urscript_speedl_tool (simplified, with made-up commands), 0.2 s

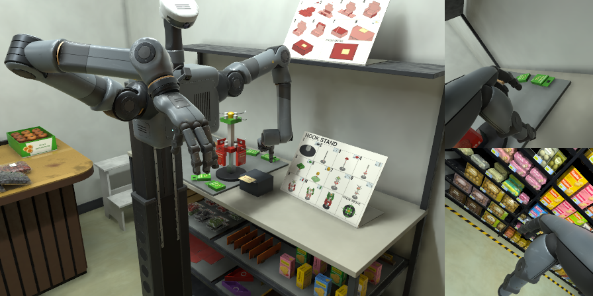R -67 286 716, 0 100 0, 67 0 -74, 96, tips 17 -13 122, 29 106 123, 6 107 125, -18 107 121. L 218 673 1706, 11 93 35, 22 32 -92, 51, tips 17 0 124, 28 -92 125, 6 -44 75, -13 -40 67. Base. Camera 806, 0 35 94, 100 1 0

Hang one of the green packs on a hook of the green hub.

right: speedl(in_tool([0.000, 0.000, 0.000, 0.00, 0.00, 0.00]), a=5)
right: rq_move(0)
right: set_thumb([0.000, 0.000, 0.000])
right: set_index([0.000, 0.000, 0.000])
right: set_middle([0.000, 0.000, 0.000])
right: set_ring([0.000, 0.000, 0.000])
left: speedl(in_tool([0.010, -0.154, 0.056, 0.18, -0.72, 1.15]), a=5)
left: rq_move(119)
left: set_thumb([0.000, 0.000, 0.000])
left: set_index([0.000, 0.000, 0.000])
left: set_middle([0.000, 0.000, 0.000])
left: set_ring([0.000, 0.000, 0.000])
set_base([0.000, 0.000, 0.00])
